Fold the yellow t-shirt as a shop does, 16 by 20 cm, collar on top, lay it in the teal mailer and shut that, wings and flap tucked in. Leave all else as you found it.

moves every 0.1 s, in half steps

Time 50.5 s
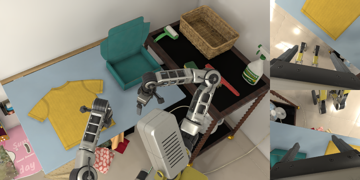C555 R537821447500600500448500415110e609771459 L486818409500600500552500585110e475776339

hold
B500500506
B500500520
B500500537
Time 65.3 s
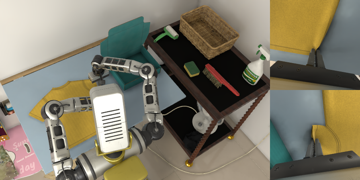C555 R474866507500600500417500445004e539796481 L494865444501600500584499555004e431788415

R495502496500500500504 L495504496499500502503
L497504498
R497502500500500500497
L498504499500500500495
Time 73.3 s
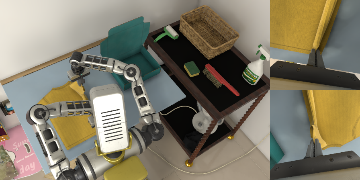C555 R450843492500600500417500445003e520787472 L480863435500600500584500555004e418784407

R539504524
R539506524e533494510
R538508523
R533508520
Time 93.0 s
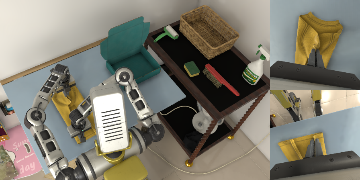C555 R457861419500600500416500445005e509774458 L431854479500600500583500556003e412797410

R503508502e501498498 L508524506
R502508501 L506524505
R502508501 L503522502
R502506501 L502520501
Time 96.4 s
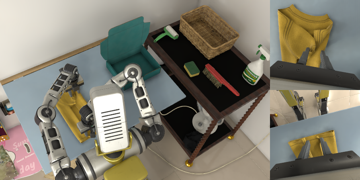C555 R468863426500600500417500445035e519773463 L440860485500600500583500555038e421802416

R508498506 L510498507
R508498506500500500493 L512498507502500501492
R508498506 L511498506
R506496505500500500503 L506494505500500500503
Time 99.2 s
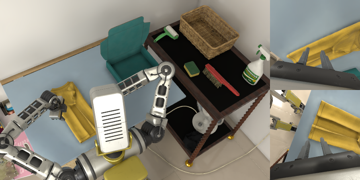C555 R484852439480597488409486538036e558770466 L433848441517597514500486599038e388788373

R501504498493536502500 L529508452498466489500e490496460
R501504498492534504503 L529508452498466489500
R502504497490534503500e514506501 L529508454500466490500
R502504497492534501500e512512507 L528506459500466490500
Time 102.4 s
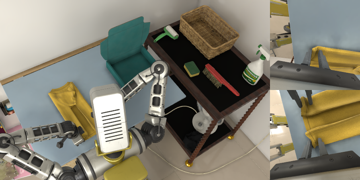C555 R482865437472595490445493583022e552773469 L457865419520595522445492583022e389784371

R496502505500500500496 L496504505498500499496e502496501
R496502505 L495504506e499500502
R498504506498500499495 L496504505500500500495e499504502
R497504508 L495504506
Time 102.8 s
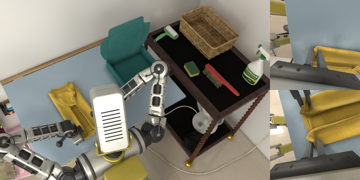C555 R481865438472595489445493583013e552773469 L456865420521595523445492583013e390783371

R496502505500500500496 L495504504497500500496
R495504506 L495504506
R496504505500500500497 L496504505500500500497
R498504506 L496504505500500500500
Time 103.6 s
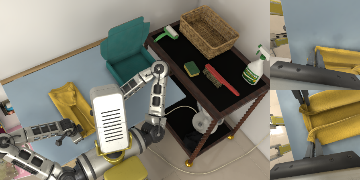C555 R480865439472595489445493583006e552774470 L455864421521595522445493583005e389784371

R499504502501500498490
hold
L499506502
hold
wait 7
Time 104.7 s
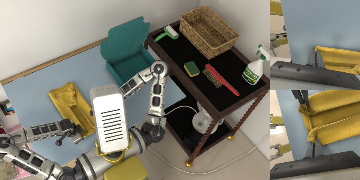C555 R480865439472595490445493583005e551774470 L455864421521595522445492583004e389784371

R500490503 L497492500
R500478503 L498480503
R498472503 L498472503
R496470505 L496470505
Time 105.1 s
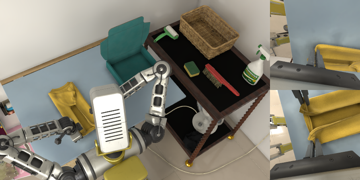C555 R480861440472596490445493583005e554773469 L455861422521595522445493583004e389783369

R492470507 L494470508
R493470510 L493468510
R490468513 L492468511
R489466514 L489468514
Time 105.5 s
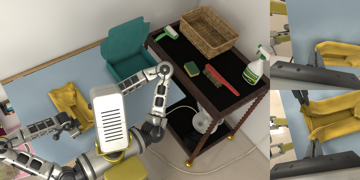C555 R478853442472596490445493583005e557773469 L453853424521595522445493583004e389782366

R486466519 L486466519
R483466522 L485466524e504490495
R481466526 L482468527
R478468529 L478468529
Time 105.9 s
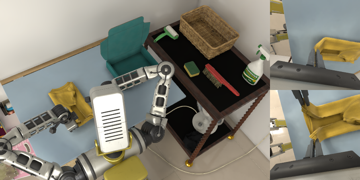C555 R474845447472596490445493583005e558773469 L449845429521595522445493583004e390781365

R475468534 L476468532
R472470537e487498500 L472470537
R471472538e484498501 L470474540
R470474543e479502504 L470476543
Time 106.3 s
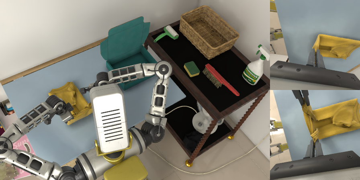C555 R468838456472596490445493583005e555773469 L443839438521595522445493583004e390781367

R468478546e475504506 L468480546
R464482548e471504506 L464482548
R463486550e467508508 L463486550
R463488550e467510508 L465490551
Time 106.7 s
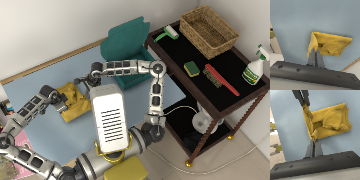C555 R461834466473596489445493583005e548775471 L435835449521595522445493583004e391782371

R462494551e464512508 L465496551
R462498551e462512507 L463500550
R465502551e462514507 L463504550
R467508548e462518507 L464508548
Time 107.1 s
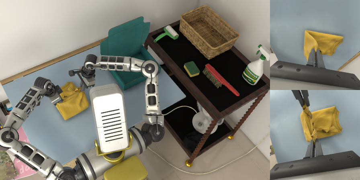C555 R453834478472596489445493583005e540778472 L427835460521595522445493583004e392784378

R467512545e462520507 L468512546
R468514543e461520506 L468516543
R469518542e464520505 L470520540
R471522538e465522504 L474522538
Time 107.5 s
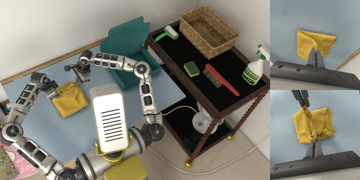C555 R445838487473596489445493583005e531782474 L420839469521595522445493583004e394788386

R476524535 L476524535
R479526532 L477526530
R480526527 L480528527
R482528524 L482530524
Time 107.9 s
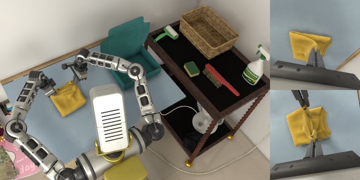C555 R441843493473596490445493583005e524788474 L416844475521595522445493583004e396792391

R486530519 L486530519
R488530516 L488530516
R489530514 L490530513
R492530511 L493530510
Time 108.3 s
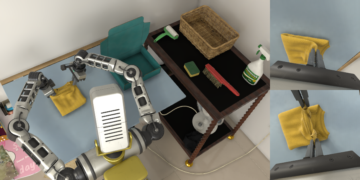C555 R438850497472596490445493583005e520793475 L413851479521595522445493583004e397796395

R494528508 L494528508
R496526505 L496528505
R498526503 L498526503
R499524502 L499522502
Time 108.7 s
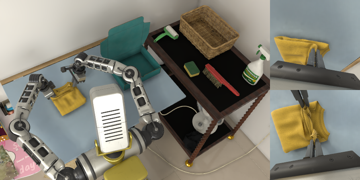C555 R437857498472596490445493583005e519796476 L412858480521595522445493583004e397800396

R500514500 L499514502
hold
hold
hold
R498500503499500502510 L498500503500500500510
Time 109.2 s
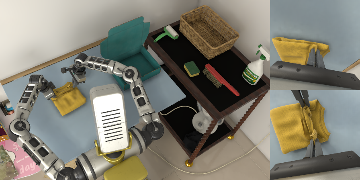C555 R437858498472596490445493583005e519797476 L412859480521595522445493583004e396801396

R494498508499500502517 L495498506500500500518
R493498510 L496500509
R494500508500498500509 L496500509500500500509
R495500506 L496498509
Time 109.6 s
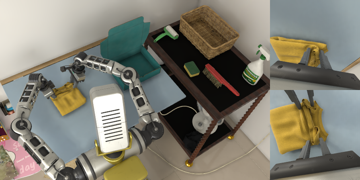C555 R436857500472595489445493583031e517798476 L411859482521595522445493583031e398801398

R494498508500500500509 L494498508500500500509
R494498508 L494500508
R494500508500500500509 L494500508500500500509
R496500509 L497498508
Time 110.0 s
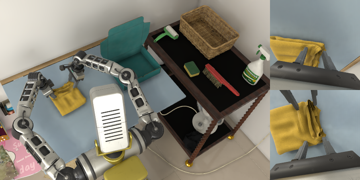C555 R435857502472595489445493583049e514800475 L409858484521595522445493583049e399802400

R496498509501500498509 L496498509500500500509
R494498508 L496498509
R494500508 L494498508
L496500505
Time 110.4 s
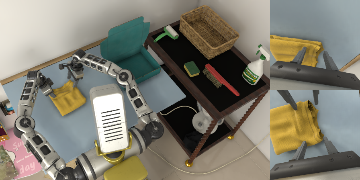C555 R434857504472596490445493583058e511801474 L408858486521595522445493583058e401803402

hold
hold
R500498500
R500490500e498488499 L498492499e502486501
R500476500e498474499 L498476499e502470501
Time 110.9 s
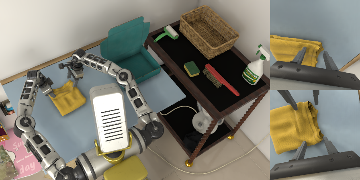C555 R434855504473596490445493583058e511800474 L408857486521595522445493583058e401802402

R500462500e498462499 L500460500e502462501
R500452500e498458499 L500452500e502458501
R499456502e500460500 L500456500e502460501
R500458500e500460500 L500458500e502460501
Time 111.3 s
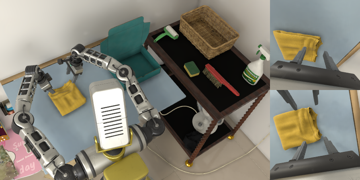C555 R434845504472596490445493583058e511791473 L408847486521595522445493583058e401793402

R500466500e500464500 L500466500e500464500
R500464500e500464500 L500464500e500464500
R500464500e500464500 L500464500e500464500
R500464500e500464500 L500464500e500466500
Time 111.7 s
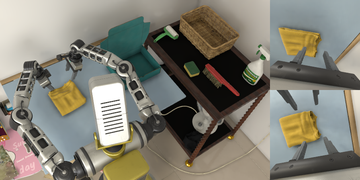C555 R434837504472596490445493583058e511783473 L408838486521595522445493583058e401785402

R500466500e500464500 L500466500e500466500
R500470500e502466501 L500470500e500466500
R500480500e500472503 L500480500e499472502
hold
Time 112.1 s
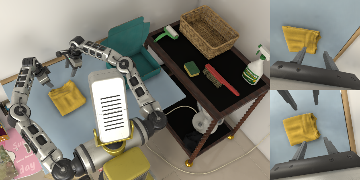C555 R434832504472596490445493583058e511776473 L408833486521595522445493583058e401777402

hold
hold
hold
hold
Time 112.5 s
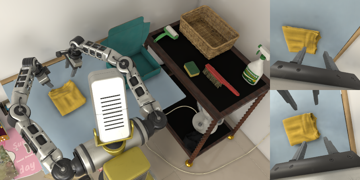C555 R434832504472596490445493583058e511776473 L408833486521595522445493583058e401777402

R518508483502496504500 L506506479496492502500
R535516466505490506500 L514512458492486504497
R541516458505488506500 L520514450491484506500
R537518458505488506497 L520516453491484506500
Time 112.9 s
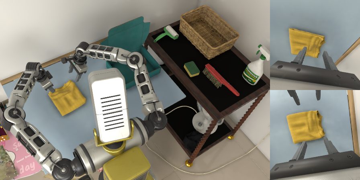C555 R441835497469595491439488579058e523772477 L412836477515597518437495578055e397774397

R534522461505488506500 L520518457491484506500
R532520464505488506500 L521516458492484504500
R528520466504488508500 L520518460490484503500
R524520465504488505500 L519520464489484504497
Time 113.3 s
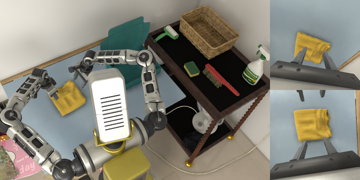C555 R447840489464593492434481572055e534770480 L416840468510599514428498569054e395770392

R521520468505490504500 L522520467491488506500
R518520469503492502500e520492500 L524520471495490506500
R516520469503494502500e513492500 L528520473495492506500
R513522472503494502497e508494499 L530522477494492508500
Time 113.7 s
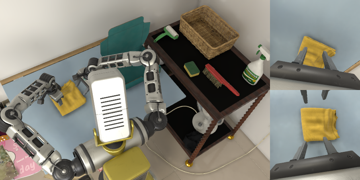C555 R451844482463593493430477567055e539769480 L422844462504599510423497564052e396768392

R512522474503494502500 L533524482494492508500
R509522472503494502500 L535524484495492506500e523486520
R506520472503492502500 L538524486495492506500e525490524
R502518477503492502500 L536524489495492506500e524498525
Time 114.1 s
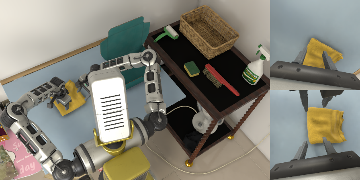C555 R453849476461592493427474563052e539768480 L430850459498600506419495559052e400766396

R500512487 L521516496
L506504499
hold
hold
R500518500 L500518500
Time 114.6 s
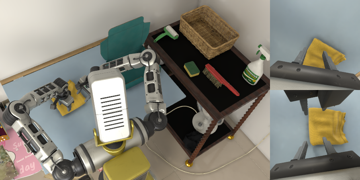C555 R453850475461592493426473562052e539768480 L431851458497600505419495558052e402766398

R501536498 L500536500
R500540500 L500540500
R500534500e495522506 L500534500
R501530498e497526508 L501528498
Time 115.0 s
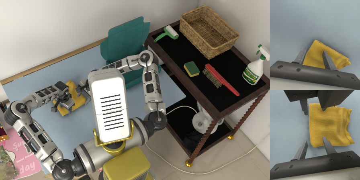C555 R453858475461592493426473562052e537772481 L431859458497600505419495558052e402770400

R500524500e500526507 L500524500
R500520500 L500520500
R500516500 L500516500
R500512500 L500510500
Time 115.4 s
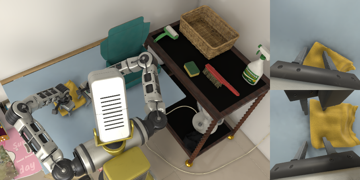C555 R453863475461592493426473562052e537776482 L431864458497600505419495558052e402772401

R500508500 L500508500
R500506500
R500506500500500500495 L500506500497500500494
R499506502 L497504500
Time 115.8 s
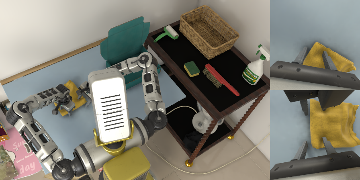C555 R453863475461592493426473562048e537777482 L431864458497600505419494558047e403772402

R496506505500500500494 L496504502498500499495
R494504505 L496504502
R492504507502500501494 L496504502498500499492
R492504507 L493504502
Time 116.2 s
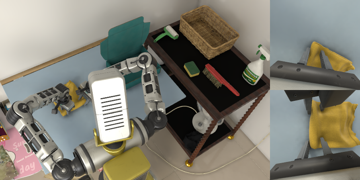C555 R452864475461592493426474562037e536777482 L431864459497600505419495558034e402773402

R494502505500500500492 L496504502500500500496
R492502507 L495506504
R495500504500500500496 L493506502498500499494
R495500504 L493504502
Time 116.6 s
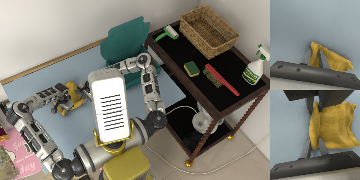C555 R451864476461592493426474562025e535778482 L429864460497600505419494558025e402773402

R495502504500500500494 L494506501498500499494
R496502505 L493506502
R496502505500500500494 L493506502500500500495
R496502505 L493506502
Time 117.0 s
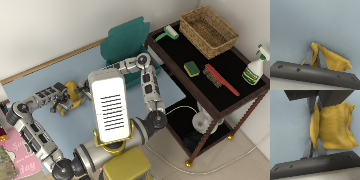C555 R450864477461592493426473562015e534779482 L429864460497600505419495558016e402774402

R496502505500500500494 L493506502500500500494
R496502505 L493506502
R496504505 L493506502
hold
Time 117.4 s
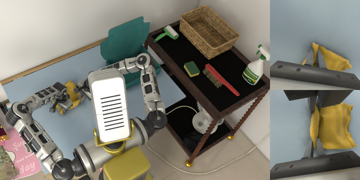C555 R449863478460592493426473562012e534779482 L428864461497600505419495558011e402774402

hold
R500504503500500500494 L497506500497498500495
R500504503500500500494 L494506501
R502504501500500497500 L496506502500500500500
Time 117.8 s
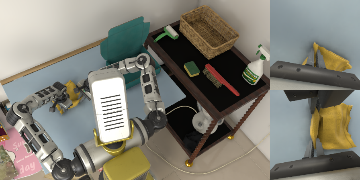C555 R448863478460591493427472562009e534779482 L428864461497600504418495558008e402774402

R502504501
hold
R502506501498500499504
R502506501498500499490
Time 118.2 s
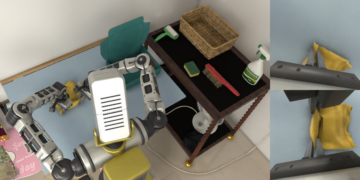C555 R448863478460592493426473562010e534779482 L427864461497600505419495558008e402774402

hold
hold
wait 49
R500492503 L496494502
R501480506 L495482504
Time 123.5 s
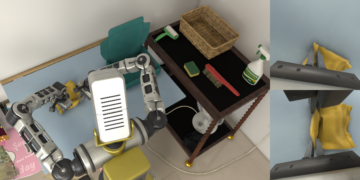C555 R448862478461592493426473562009e534779482 L427863461497600505419495558007e402774402

R498474506501500498500 L495474504
R496470505 L495470504
R496468505 L495468506
R497468508 L494468508
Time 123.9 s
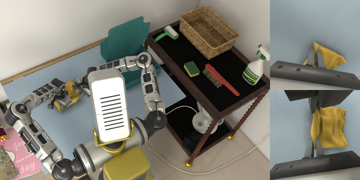C555 R448856479461592493426473562009e535776482 L426857463497600505419495558007e402771400

R497468508 L495466506
R497466508500500500500 L495466506
R496464509 L494466508
R493462510 L493464510
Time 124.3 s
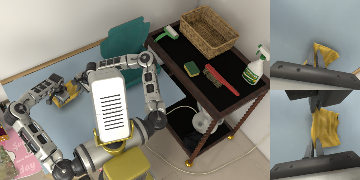C555 R447848481461592493426473562009e536774481 L425849464497600505418495558007e402769399

R490462513e496484495 L492462511
R490460513e495482494 L490460513
R492460514 L492458514
R493460512 L490460513e512482501
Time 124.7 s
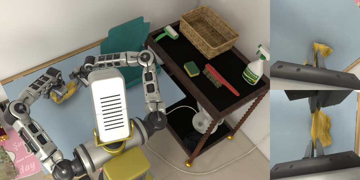C555 R445840484461592493426473562009e535771480 L423840467497600505418495558007e403766399

R494460511 L493462510
R495462506 L495462506
R498464503 L498464503
R500466500 L499466502
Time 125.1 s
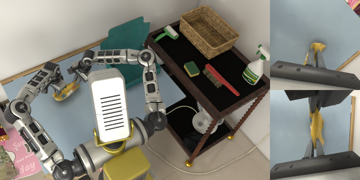C555 R444831485461592493426473562009e535768479 L422832469497600505418495558007e404762398

R502466501 L501468498
R502468501 L501468498
R501470498 L500468497
R501470498 L500470497
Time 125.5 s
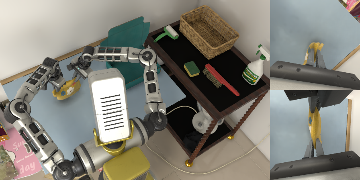C555 R444825485461592493426473562009e536765478 L423826468497600505419495558007e405760397

R502472497 L500472497
R502474497 L501474498
R502474497 L504474495
R504474495 L505476494
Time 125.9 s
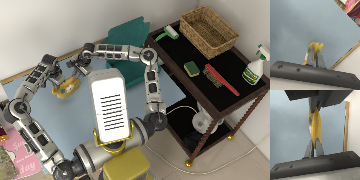C555 R444818485461592493426473562009e537763477 L423819468497600505419495558007e406757396

R507476490e508482493 L504476491
R510478487 L507476488
R512478484 L510478483
R514478481 L513480480
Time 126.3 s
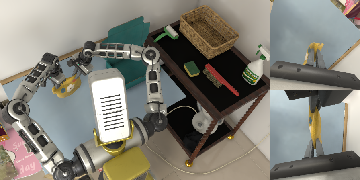C555 R446813482461592493426473562009e539760476 L424814465497600505419495558007e405754393

R515478476 L514478478
R515480476 L516478475
R518482476 L518480473
R520482473 L519482472
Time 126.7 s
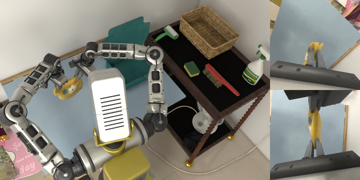C555 R450808477461592493427473562009e543757475 L428809460497600505418495558007e405751389

R520482470 L520484470
R520486470 L517486470e503480480
R513492482 L512492481e502486487
hold
